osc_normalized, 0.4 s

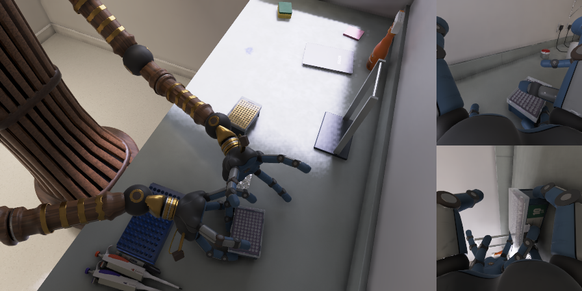R 969 -174 72, 96 23 -18, -29 65 -70, 145, tips 0 -82 179, 82 -8 179, -10 82 178, -83 0 179. L 1013 -107 127, 79 -61 -2, -43 -57 70, 195, tips 0 137 159, 137 0 162, 0 -137 162, -142 -1 160. Camera 1002 -414 823, -22 50 -84, 91 42 1

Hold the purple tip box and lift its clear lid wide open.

[0.001, 0.000, -0.003, 0.000, 0.000, 0.000, -0.33, 0.000, 0.000, 0.000, 0.008, 0.000, 0.000, 0.000, 0.000, 0.000, 0.000, 0.000, 0.000, 0.006, -0.016, 0.048, 0.000, 0.000, 0.000, -1.00, 0.000, 0.000, 0.000, 0.000, 0.000, 0.000, 0.000, 0.000, 0.000, 0.016, 0.005, 0.007]
